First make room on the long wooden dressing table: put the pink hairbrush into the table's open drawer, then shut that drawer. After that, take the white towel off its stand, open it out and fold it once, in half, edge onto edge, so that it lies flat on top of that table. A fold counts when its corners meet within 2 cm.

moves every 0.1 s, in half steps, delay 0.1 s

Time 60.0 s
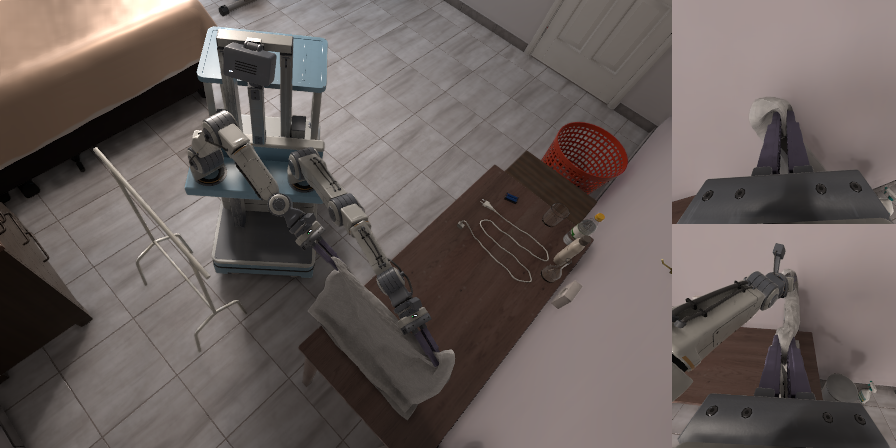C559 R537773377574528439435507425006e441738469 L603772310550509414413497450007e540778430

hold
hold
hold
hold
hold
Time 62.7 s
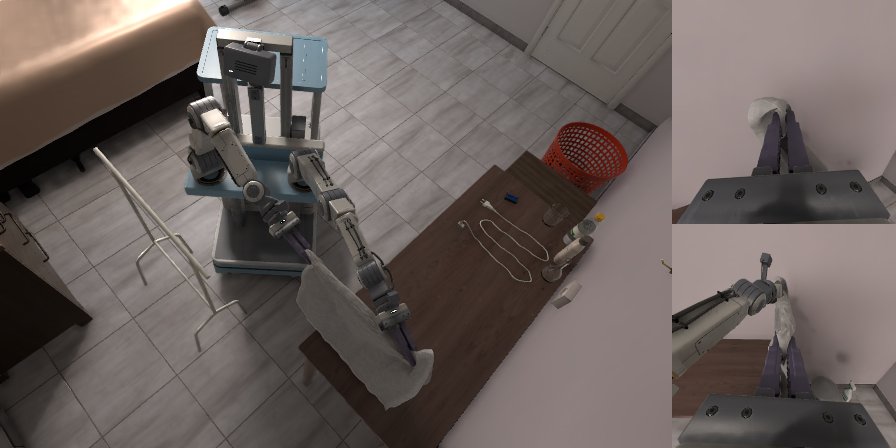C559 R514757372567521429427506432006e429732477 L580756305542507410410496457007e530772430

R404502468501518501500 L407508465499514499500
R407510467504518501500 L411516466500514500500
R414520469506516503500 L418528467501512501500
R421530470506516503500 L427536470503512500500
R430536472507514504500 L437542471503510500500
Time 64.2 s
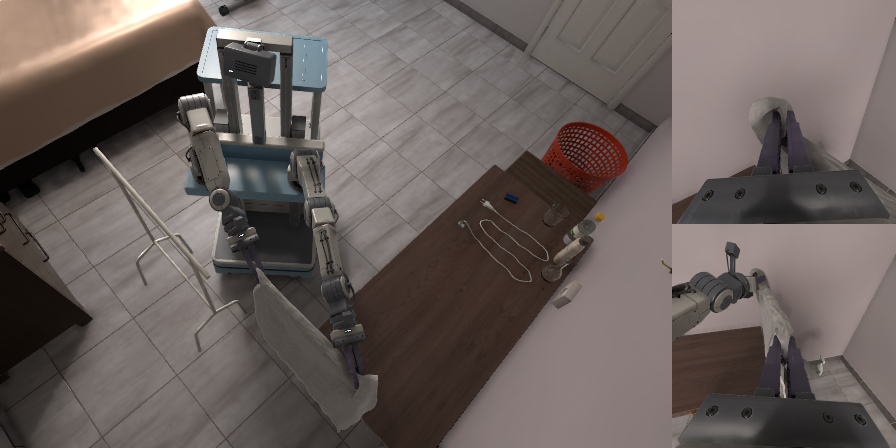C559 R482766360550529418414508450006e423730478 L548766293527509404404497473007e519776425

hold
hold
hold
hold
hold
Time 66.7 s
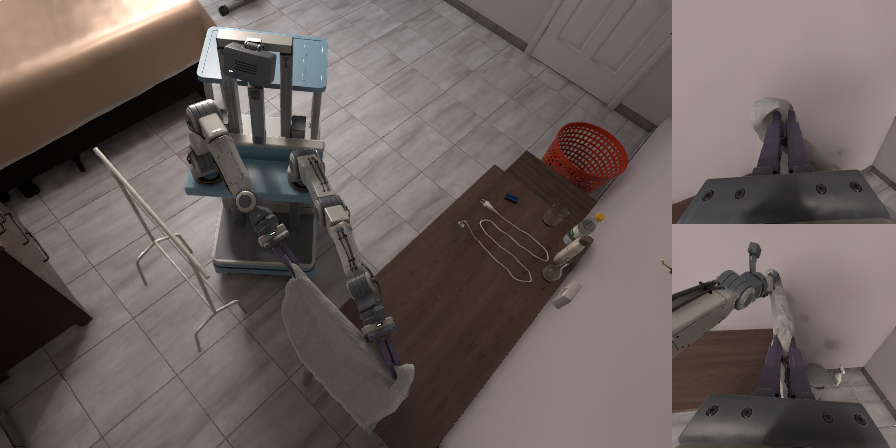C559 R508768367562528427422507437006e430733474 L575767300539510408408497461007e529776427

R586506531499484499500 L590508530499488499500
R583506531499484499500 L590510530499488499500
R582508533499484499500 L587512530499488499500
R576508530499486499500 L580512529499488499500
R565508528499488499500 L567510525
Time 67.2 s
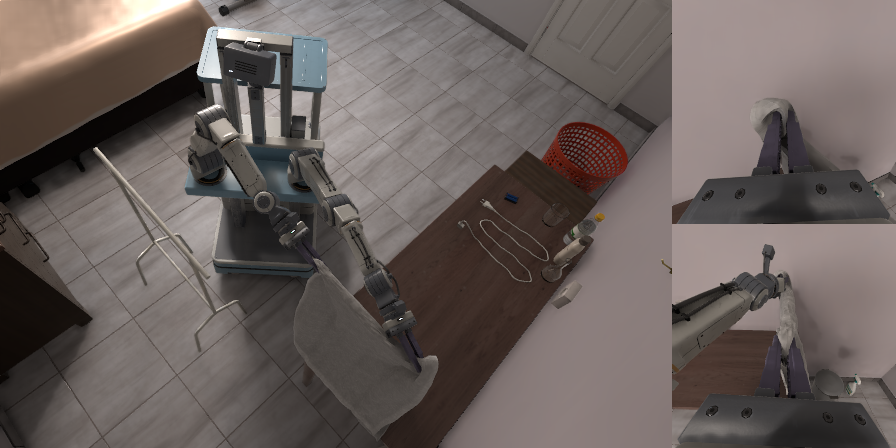C559 R525769372569527433429507430006e436735471 L591768305545509411411497454007e535777429

R550504523499490499500 L553508520499492499500
R530504515 L534506513
R517500508
L513502504
hold
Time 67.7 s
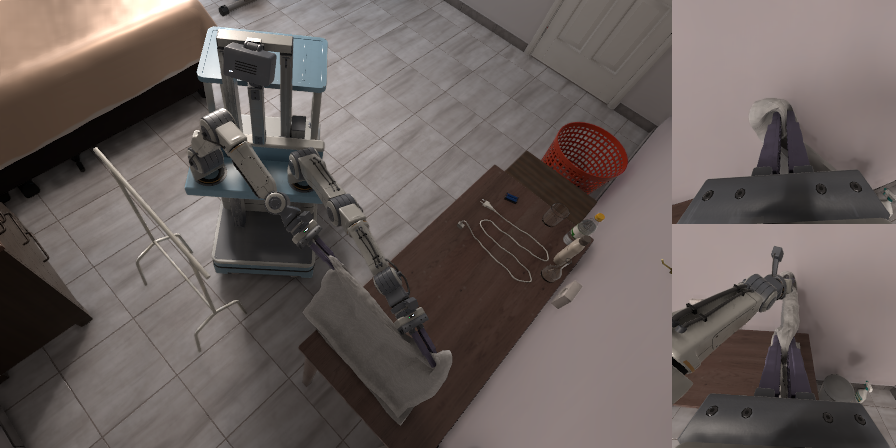C559 R534770376573527437433507426006e440737470 L600770309549508413413498451007e538778430

hold
hold
hold
hold
hold
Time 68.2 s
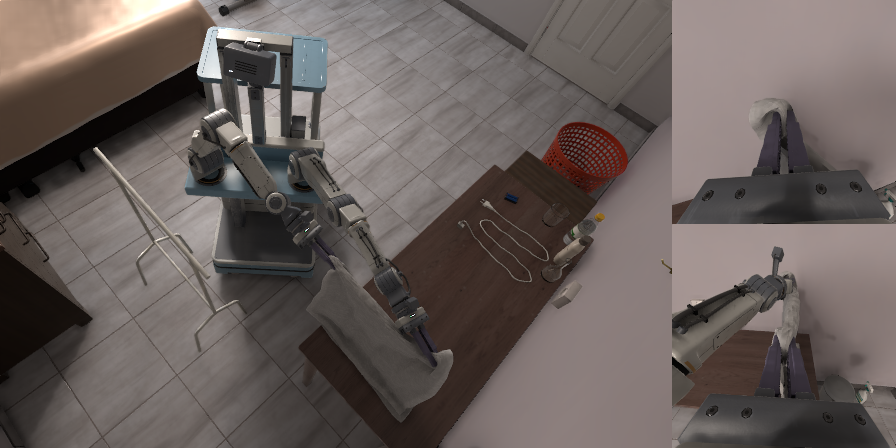C559 R534770376573527437434507426006e440737470 L601770309549508413413498450007e539778430

hold
hold
hold
hold
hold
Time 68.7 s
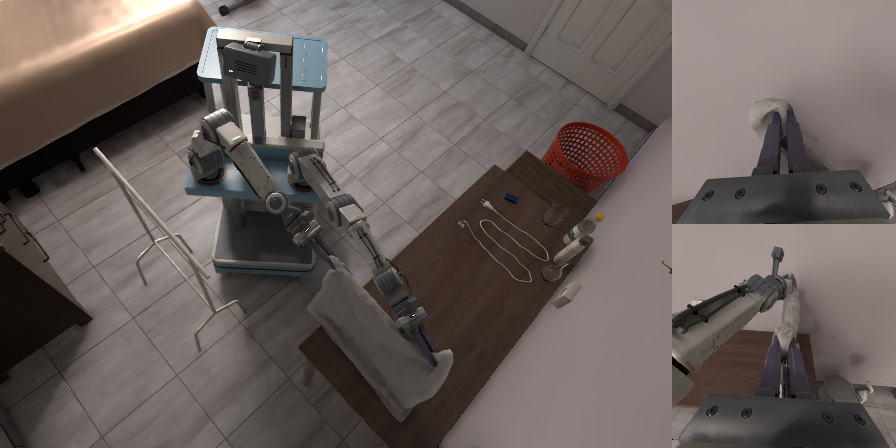C559 R534770376573527437434507426006e440737470 L601770309549508413413498450007e539779430

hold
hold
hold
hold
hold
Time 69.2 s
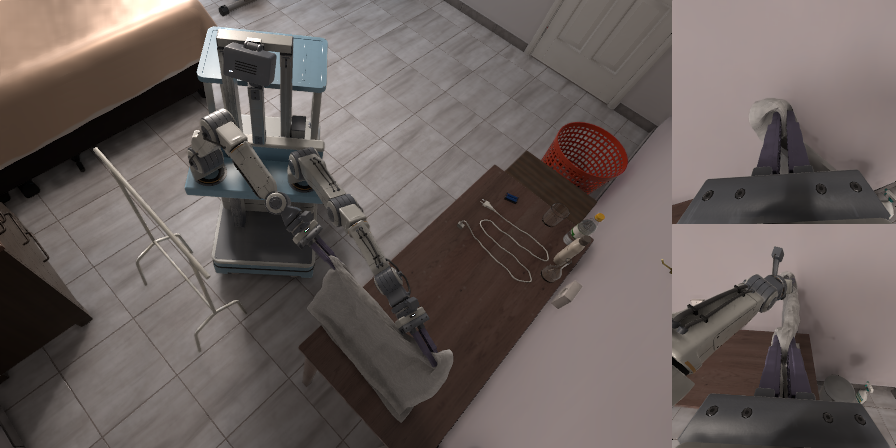C559 R534770376573527437434507426006e440737470 L601770309549508413413498450007e539779430

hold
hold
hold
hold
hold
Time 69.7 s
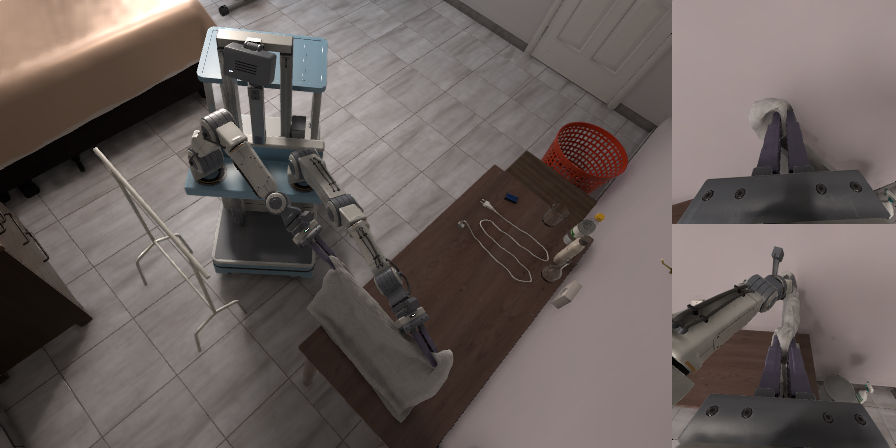C559 R534770376573527437434507426006e440737470 L601770309549508413413498450007e539779430

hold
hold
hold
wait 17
R517502511499494499500 L522504509500498500500
R537506521500490497500 L540508521501494501500
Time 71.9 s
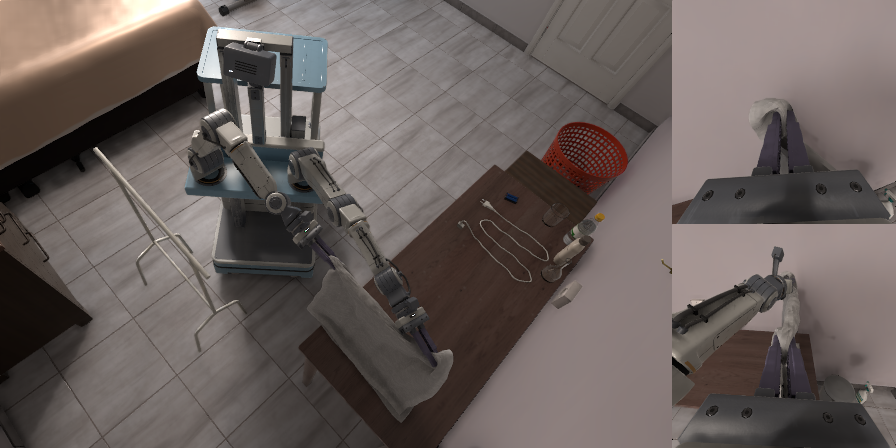C559 R534770376573527437434507426006e440737470 L601770309549508413413498450007e539779430

R562518536500482497500 L565520536503490503500
R577532550500478497500 L579534547507488507500
R583554561503474500500 L585558555513486510500
R583576567504472501500 L584578563517486514500
R579590568509472503500 L578592566520486516500
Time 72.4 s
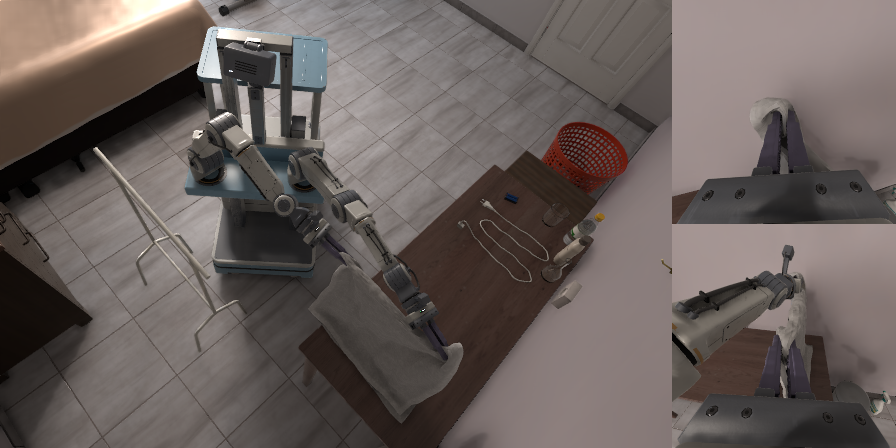C559 R545775383580526445442508419006e444739468 L611774316554512416416497446007e542776433

R576598571509474503500 L576598568519486518500
R573600571509476503500 L573602569517484516500
R570600571510478501500 L569600567516484515500
R569598570511480502500 L567598566515486517500
R570598569511482502500 L567598566513486515500
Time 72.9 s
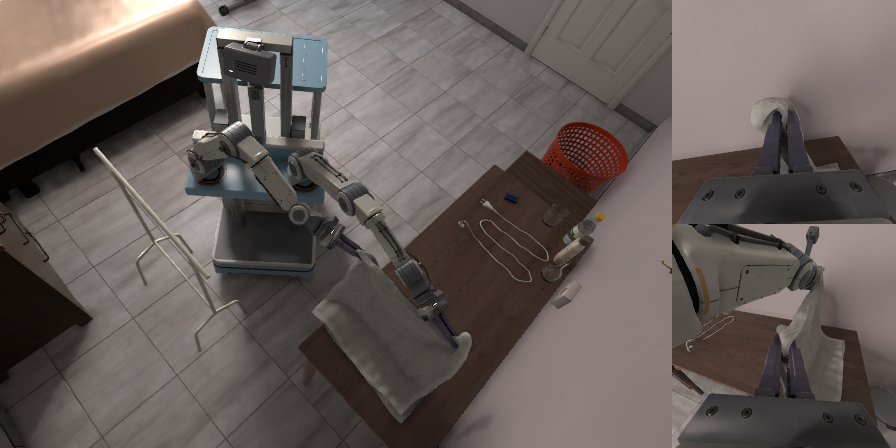C559 R562796398588531463457512410006e455747465 L627796330560530425423495436007e549773438

R570596569511482502500 L567598566512486517500
R569596567510482501500 L567598566510484515500
R567594569508480500500 L566596564509484517500
R564594566507480498500 L563594565506484517500
R561588563506482497500 L558588560505484515500
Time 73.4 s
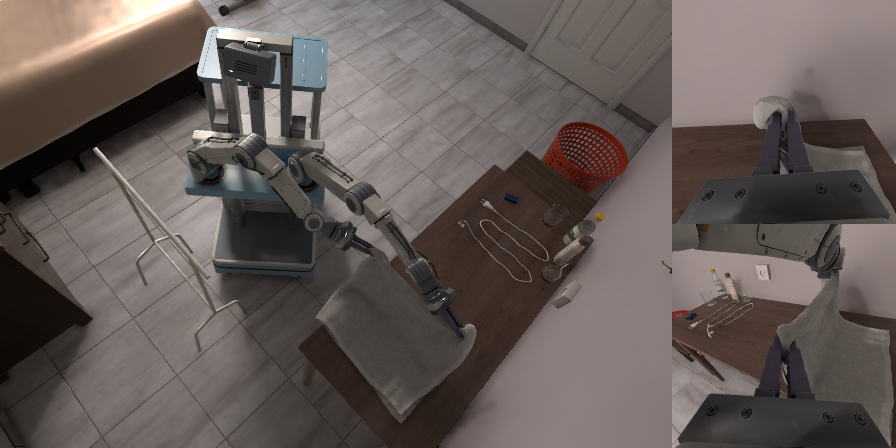C559 R575813410591534475468518407006e465755463 L640814342562541434430493429007e554776441

R558584560504482498500 L556584558503484514500
R556582558501482499500 L554580556500484514500
R554580556499480499500 L553580555500484514500
R553580558496480499500 L553578555499482516500
R553578558493478499500 L553580555498482514500
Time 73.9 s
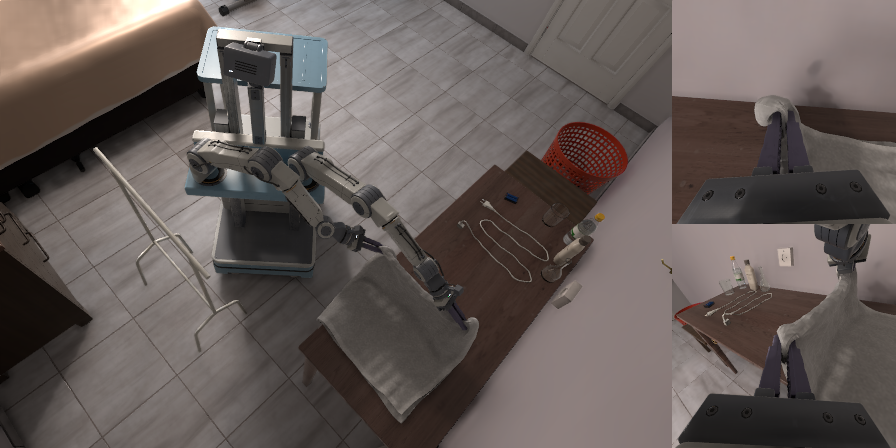C559 R588833423594534489481520404006e477771462 L652833355564550442440486421007e562785443

R554578559490478499500 L551580556496482513500
R554578556487478499500 L551580556498484511500
R554580556484478499500 L551578556496484510500
R554580556483480498500 L551578556493484510500
R553580555481480496500 L551578556492482509500
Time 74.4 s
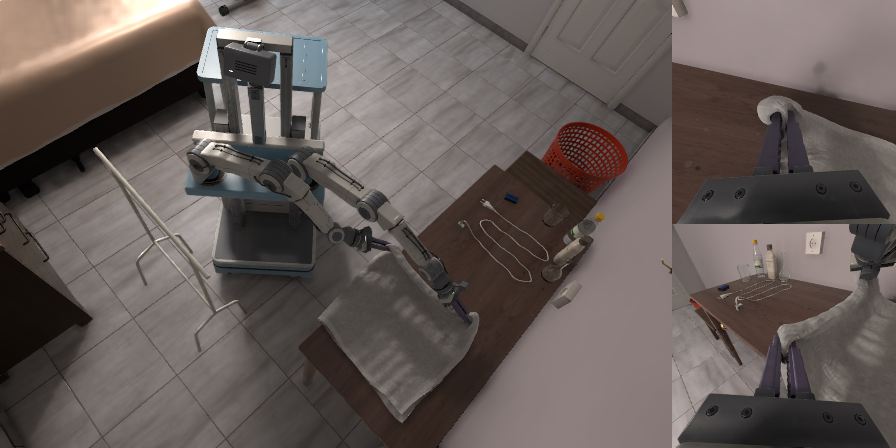C559 R598847434594533499495513401006e484785462 L662847365566554448450480416007e567793445

R553578558481482496500 L551578554490484507500
R550576555479482496500 L550578555490484505500
R547574555477484495500 L548574554489484503500
R537562546480488495500 L541562547490486502500
R524546536483490495500 L532548536492490500500
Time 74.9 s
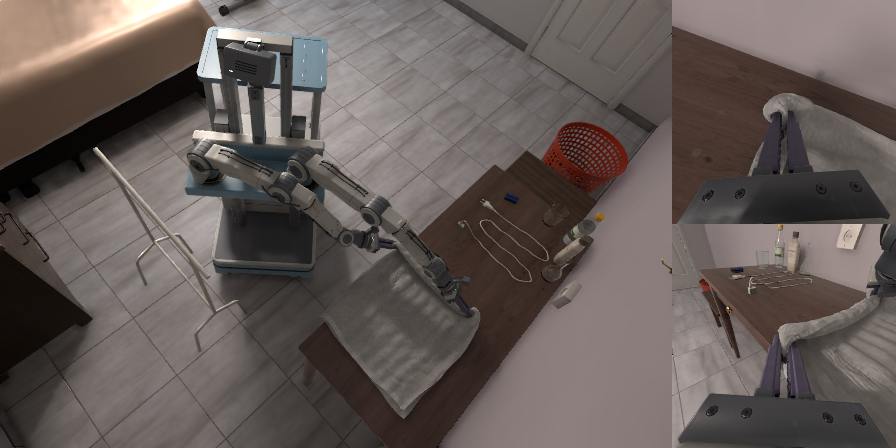C559 R608863445595532507508500400006e489807466 L672863376569554452461473412007e572807449

R513526521 L519530523
hold
hold
R500502503
hold
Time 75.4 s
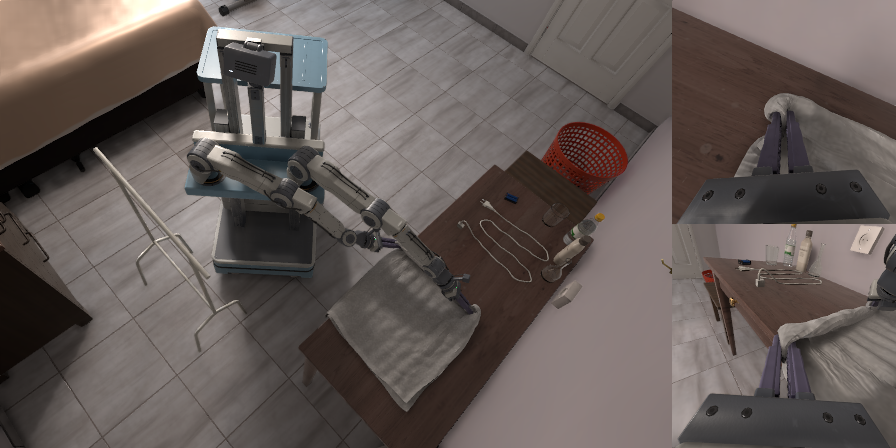C559 R612869449595530509512492401006e490817468 L676870381571553453465469412007e573814451

hold
hold
hold
hold
R500500500500500500525 L500500500500500500525
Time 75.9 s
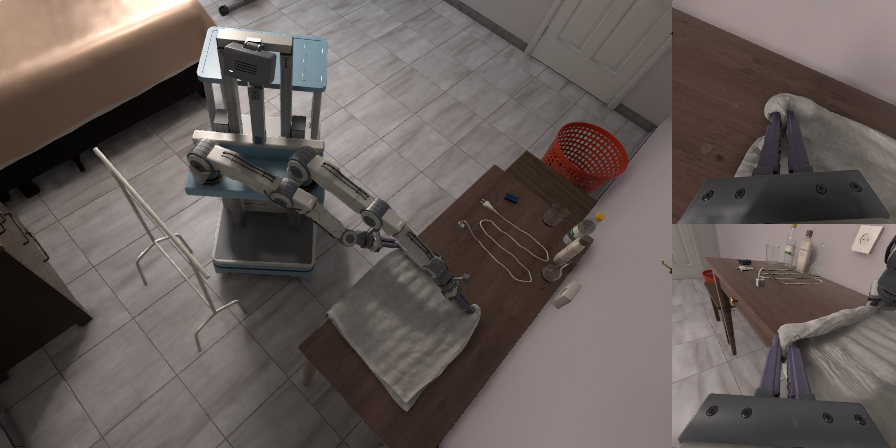C559 R612870450595530509512492401006e490817468 L676870381571553453465469412007e574814451

hold
hold
hold
hold
hold
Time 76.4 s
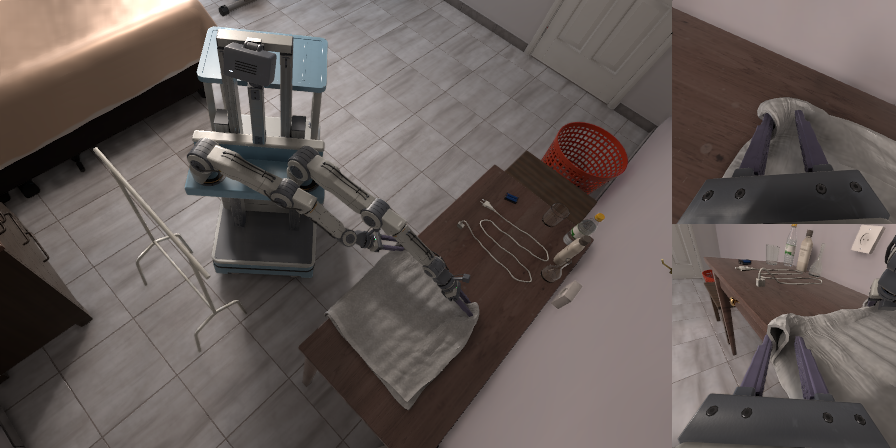C559 R612870450595530509512492401031e490818468 L676870381571553453465469412032e574814451

R496496502500498500500 L501494501
R487490507501496501500 L502484507501498501500
R476482516503492506500 L503472511503498503500
R465476522504490507500 L506460517504498504500
R457472525506490508500 L502454518506500503500
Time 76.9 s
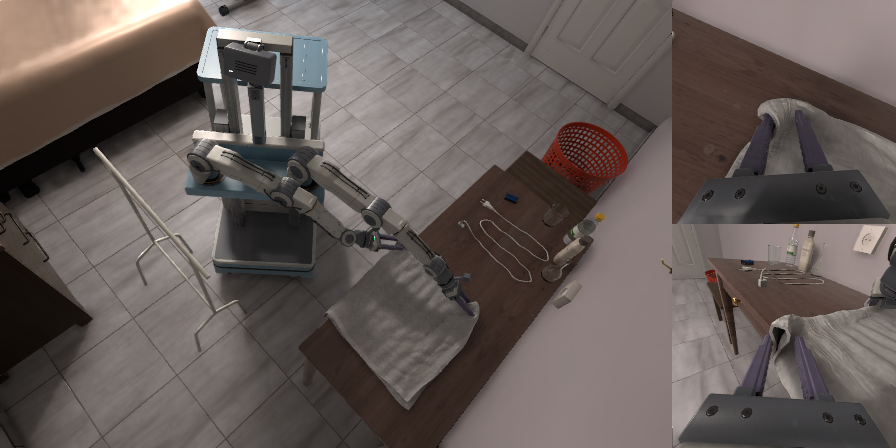C559 R610868451594531511514493401031e490813468 L676868382571553454465470411032e574812451

R448470523506492508500 L501450517
R438470505507500510505 L485454505508504500505
R426472477507512513500 L466462487511510500500
R418478445508524515508 L445472465516516498506
R417482419508534518500 L429482447517522497500
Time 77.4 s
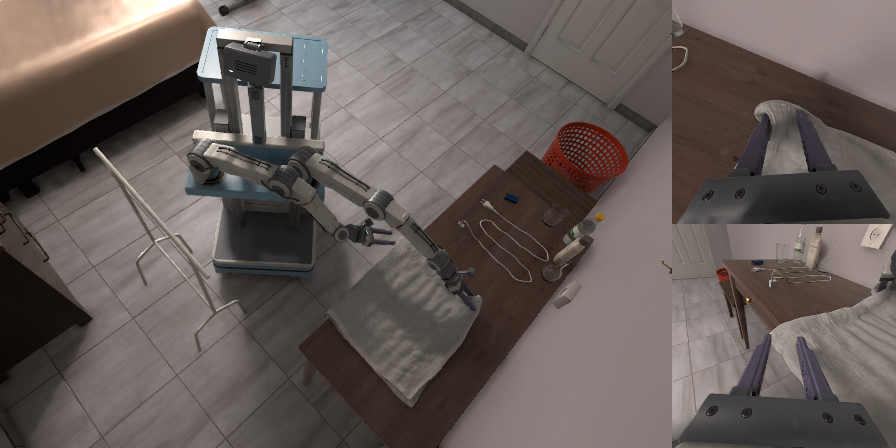C559 R600863453592536514516498401036e488794467 L675859383570556455464473411037e573800452

R418488403509540520506 L420492436518526495505
R419490396508542521500 L416496432520528494500
R419492394506544520505 L413498429520530494505
R419492391506544520500 L411498428521532492500
R417492387506544520506 L410500426520532491506
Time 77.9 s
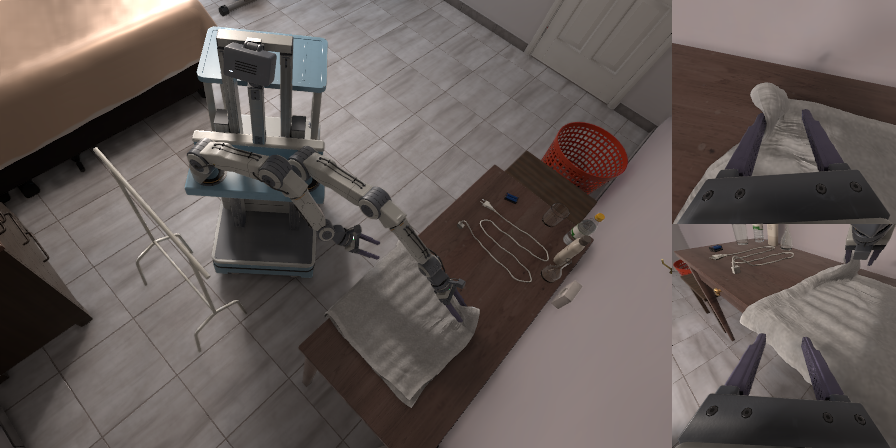C559 R583860434588547493489504401052e481778463 L659857371563560451448486416052e567791447

R414494381508544518500 L407500424517532491500
R413496377508544518504 L403504422515530492505
R414498375506542517500 L401506421513528493500
R415500374503538514504 L400508422510526495504
R417502372503534511500 L400510422506522497500
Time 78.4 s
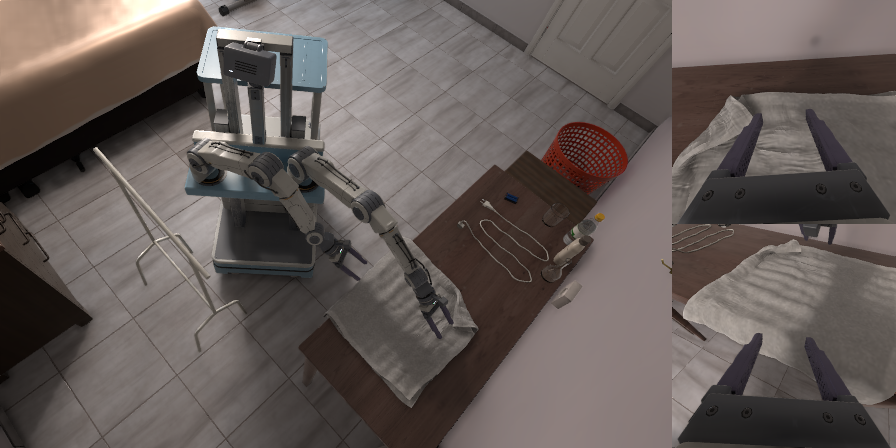C559 R566859410575559470459506409062e474770459 L640857356556563446431500428063e560788440

R418508371500532508504 L400512422503520500504
R421510371499530507500 L400516422501520499500
R421512371499528504504 L400516422500520500504
R423510372496524502500 L399516424500518500500
R424510374496522499504 L402516427500518500503
